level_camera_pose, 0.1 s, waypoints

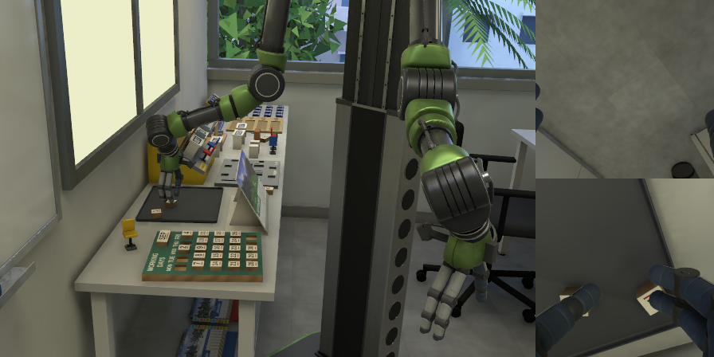R -284 646 1660, 0 100 -1, -31 -1 -95, 38, tips 0 -28 145, 12 27 147, -12 27 147. L 319 486 776, 0 100 0, 74 0 67, 126, tips 0 75 145, 12 -74 147, -12 -74 147. Base. Camera 720, 1 33 94, 100 -3 0
R429661665500600499469499405038t500500500i500500500m500500500 L580622444500600500574500567126t500500500i500500500m500500500 B500500500

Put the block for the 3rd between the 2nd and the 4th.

R426662676500600500465500406038
